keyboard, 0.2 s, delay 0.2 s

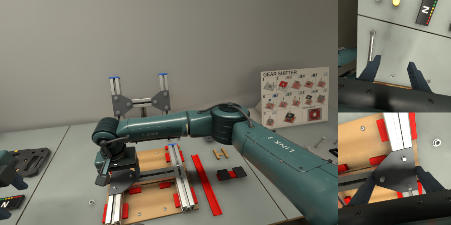R -155 468 269, 0 100 0, -98 0 -19, 86. L -389 388 164, 0 100 0, -18 0 98, 58. Base. Camera 1381, 0 59 81, 100 0 0

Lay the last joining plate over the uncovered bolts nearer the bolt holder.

R> z14
